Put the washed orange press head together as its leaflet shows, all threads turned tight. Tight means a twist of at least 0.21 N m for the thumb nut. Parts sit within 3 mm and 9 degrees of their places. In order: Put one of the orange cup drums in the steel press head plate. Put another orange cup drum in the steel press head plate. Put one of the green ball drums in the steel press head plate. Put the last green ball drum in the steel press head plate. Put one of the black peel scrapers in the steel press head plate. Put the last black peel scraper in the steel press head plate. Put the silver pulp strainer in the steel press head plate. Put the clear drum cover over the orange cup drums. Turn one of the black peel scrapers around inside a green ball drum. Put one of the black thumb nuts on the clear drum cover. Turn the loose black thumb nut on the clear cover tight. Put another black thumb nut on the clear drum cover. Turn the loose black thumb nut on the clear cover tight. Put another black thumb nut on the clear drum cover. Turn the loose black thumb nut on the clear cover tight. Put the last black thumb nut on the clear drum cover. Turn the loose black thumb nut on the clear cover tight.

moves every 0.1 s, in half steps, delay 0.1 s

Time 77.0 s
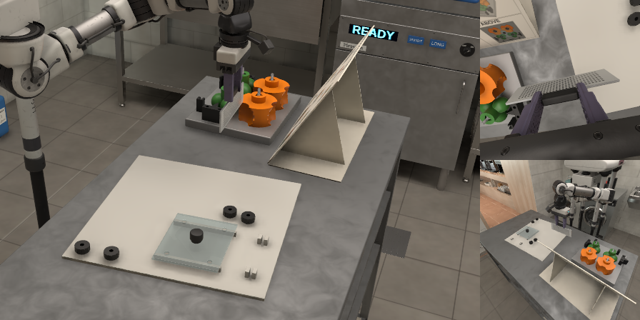C531 R506668609502600501468502405049e445635672

R482474615502502499500
R484474614503502501500
R484474614503502501500
R484474614
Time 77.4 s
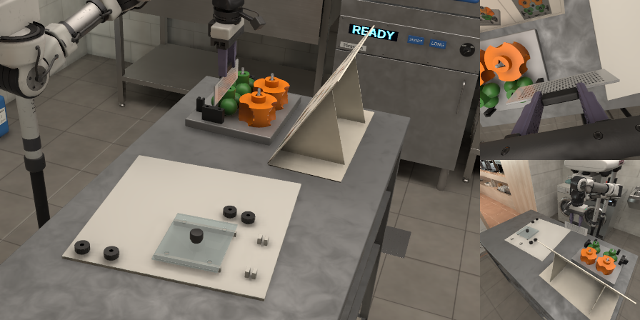C531 R502663633503600502466502406049e431633684

R482474615502502499500e437478531
R482474617e437474525
R484476614502502499500e446484521
R484490614
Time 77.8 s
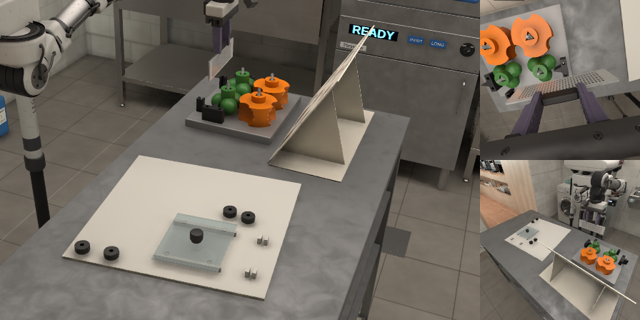C531 R499658657503600502464503407049e419630690

R485510612502504499500
R485544599
R488574579
R493596551e465526521
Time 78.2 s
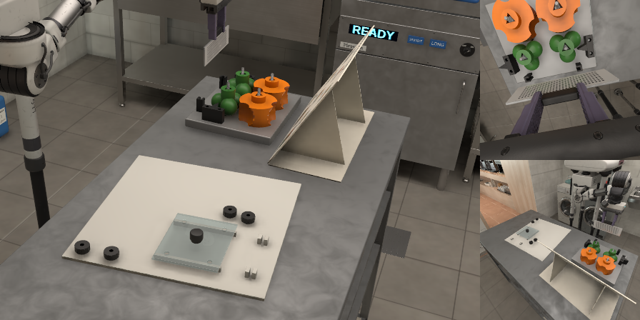C531 R496660679503600503463504407049e410633696

R496602531e472522516
R497586514
R498562505
R500532500
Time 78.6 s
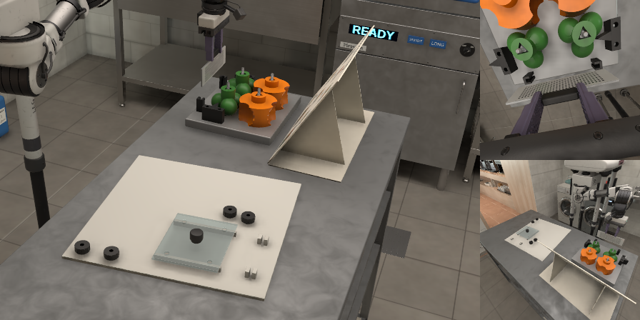C531 R495679687503600504463504407049e405639700

hold
hold
hold
hold
hold
